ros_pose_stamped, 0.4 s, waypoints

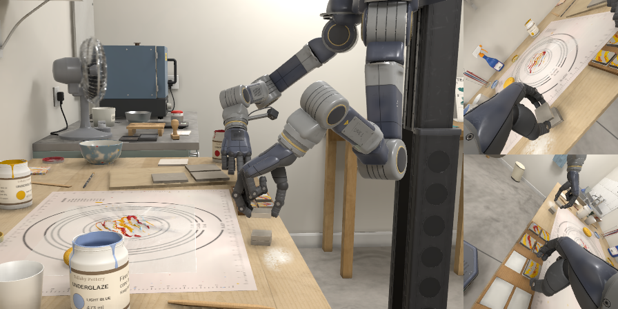R 397 85 903, 0 0 -100, 0 100 0, 46, tips 15 17 124, 24 77 125, 7 77 125, -10 41 66, -21 39 60. L 383 426 927, 0 0 -100, -97 24 0, 33, tips 15 -22 124, 24 -70 125, 7 -70 126, -10 -43 56, -22 -42 51. Base. Camera 486 1407 1206, -5 -98 -17, -100 5 0
right_pose: {position: {x: 0.3974, y: 0.0851, z: 0.9034}, orientation: {x: 0.000, y: 1.000, z: -0.001, w: 0.001}}
right_gripper: {position: 0.0455}
right_thumb: {thumb_x: 0.0150, thumb_y: 0.0166, thumb_z: 0.1243}
right_index: {index_x: 0.0240, index_y: 0.0769, index_z: 0.1253}
right_middle: {middle_x: 0.0066, middle_y: 0.0774, middle_z: 0.1252}
right_ring: {ring_x: -0.0097, ring_y: 0.0406, ring_z: 0.0659}
right_little: {little_x: -0.0210, little_y: 0.0388, little_z: 0.0600}
left_pose: {position: {x: 0.3829, y: 0.4263, z: 0.9266}, orientation: {x: -0.618, y: 0.786, z: 0.000, w: 0.000}}
left_gripper: {position: 0.0333}
left_thumb: {thumb_x: 0.0152, thumb_y: -0.0218, thumb_z: 0.1242}
left_index: {index_x: 0.0240, index_y: -0.0703, index_z: 0.1253}
left_middle: {middle_x: 0.0066, middle_y: -0.0699, middle_z: 0.1255}
left_ring: {ring_x: -0.0097, ring_y: -0.0425, ring_z: 0.0560}
left_little: {little_x: -0.0219, little_y: -0.0415, little_z: 0.0507}
base: {forward: 0.0000, left: 0.0000, turn_left: 0.000}

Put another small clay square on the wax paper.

right_pose: {position: {x: 0.3976, y: 0.0837, z: 0.9356}, orientation: {x: 0.000, y: 1.000, z: -0.001, w: 0.000}}
right_gripper: {position: 0.0453}
right_thumb: {thumb_x: 0.0152, thumb_y: 0.0173, thumb_z: 0.1243}
right_index: {index_x: 0.0240, index_y: 0.0767, index_z: 0.1253}
right_middle: {middle_x: 0.0065, middle_y: 0.0775, middle_z: 0.1252}
right_ring: {ring_x: -0.0098, ring_y: 0.0407, ring_z: 0.0659}
right_little: {little_x: -0.0208, little_y: 0.0387, little_z: 0.0600}
left_pose: {position: {x: 0.3828, y: 0.4264, z: 0.9264}, orientation: {x: -0.618, y: 0.786, z: 0.000, w: 0.000}}
left_gripper: {position: 0.0187}
left_thumb: {thumb_x: 0.0162, thumb_y: -0.0351, thumb_z: 0.1218}
left_index: {index_x: 0.0230, index_y: -0.0632, index_z: 0.1238}
left_middle: {middle_x: 0.0062, middle_y: -0.0628, middle_z: 0.1232}
left_ring: {ring_x: -0.0098, ring_y: -0.0423, ring_z: 0.0561}
left_little: {little_x: -0.0215, little_y: -0.0416, little_z: 0.0506}
base: {forward: -0.0001, left: 0.0001, turn_left: 0.000}
